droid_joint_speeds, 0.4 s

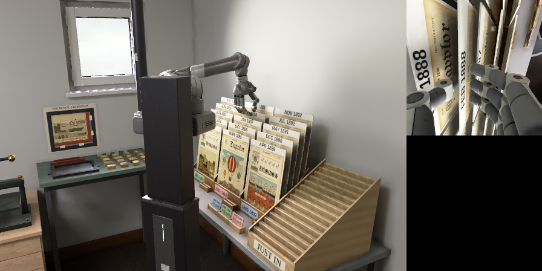R joints -55 89 -106 126 48 116 101, 506 -85 491, 15 -9 -98, -84 51 -17, 18, tips 0 -39 176, 30 2 172, 0 2 172, -30 2 172. Torso joints 991. Base. Camera -1248 -909 820, 82 52 -23, 53 -85 -3

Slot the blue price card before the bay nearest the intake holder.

[0.03, -0.32, -0.11, -0.17, -0.43, 0.07, 0.01, 0.89, 0.000, 0.000, 0.000, 0.000, 0.000, 0.000, 0.000, 0.000, 0.000, 0.000, 0.000, 0.000, -0.001, 0.000, 0.000, 0.000]
